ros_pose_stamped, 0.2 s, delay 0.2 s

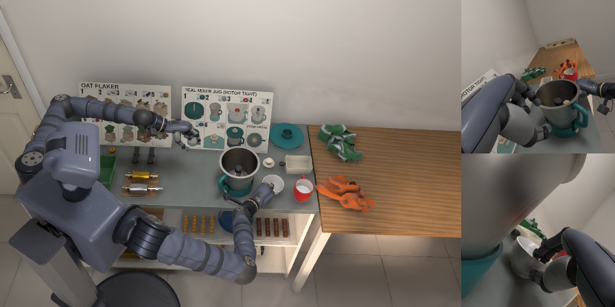R 644 -369 43, 65 -12 -75, 74 -14 66, 6, tips 15 38 124, 23 59 125, 5 59 126, -10 43 56, -22 42 51. L 534 -58 273, 3 -53 -85, -74 56 -37, 20, tips 15 -22 124, 15 -72 125, 6 -43 74, -10 -40 66, -21 -39 60. Base. Camera -274 -640 1460, 56 28 -78, 50 -86 5
right_pose: {position: {x: 0.6444, y: -0.3687, z: 0.0430}, orientation: {x: 0.720, y: 0.598, z: 0.227, w: 0.269}}
right_gripper: {position: 0.0059}
right_thumb: {thumb_x: 0.0150, thumb_y: 0.0379, thumb_z: 0.1236}
right_index: {index_x: 0.0231, index_y: 0.0586, index_z: 0.1255}
right_middle: {middle_x: 0.0050, middle_y: 0.0591, middle_z: 0.1262}
right_ring: {ring_x: -0.0100, ring_y: 0.0432, ring_z: 0.0561}
right_little: {little_x: -0.0219, little_y: 0.0417, little_z: 0.0511}
left_pose: {position: {x: 0.5344, y: -0.0583, z: 0.2728}, orientation: {x: 0.391, y: -0.878, z: 0.258, w: 0.100}}
left_gripper: {position: 0.0204}
left_thumb: {thumb_x: 0.0148, thumb_y: -0.0223, thumb_z: 0.1244}
left_index: {index_x: 0.0152, index_y: -0.0718, index_z: 0.1252}
left_middle: {middle_x: 0.0064, middle_y: -0.0434, middle_z: 0.0740}
left_ring: {ring_x: -0.0102, ring_y: -0.0400, ring_z: 0.0657}
left_little: {little_x: -0.0211, little_y: -0.0389, little_z: 0.0595}
base: {forward: 0.0000, left: 0.0000, turn_left: 0.000}

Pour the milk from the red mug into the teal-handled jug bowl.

right_pose: {position: {x: 0.6441, y: -0.3691, z: 0.0427}, orientation: {x: 0.720, y: 0.598, z: 0.227, w: 0.269}}
right_gripper: {position: 0.0263}
right_thumb: {thumb_x: 0.0150, thumb_y: 0.0264, thumb_z: 0.1237}
right_index: {index_x: 0.0231, index_y: 0.0677, index_z: 0.1255}
right_middle: {middle_x: 0.0060, middle_y: 0.0675, middle_z: 0.1252}
right_ring: {ring_x: -0.0099, ring_y: 0.0411, ring_z: 0.0631}
right_little: {little_x: -0.0217, little_y: 0.0391, little_z: 0.0566}
left_pose: {position: {x: 0.5344, y: -0.0585, z: 0.2729}, orientation: {x: 0.391, y: -0.878, z: 0.258, w: 0.100}}
left_index: {index_x: 0.0151, index_y: -0.0715, index_z: 0.1251}
left_middle: {middle_x: 0.0062, middle_y: -0.0439, middle_z: 0.0735}
left_ring: {ring_x: -0.0102, ring_y: -0.0399, ring_z: 0.0658}
left_little: {little_x: -0.0216, little_y: -0.0387, little_z: 0.0596}
